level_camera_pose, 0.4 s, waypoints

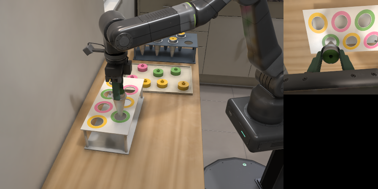R -79 534 731, 0 100 0, 14 0 99, 41. Base. Camera 737, 0 60 80, 100 1 0
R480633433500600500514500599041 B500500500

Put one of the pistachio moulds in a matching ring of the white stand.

R480652433500600500514500599031
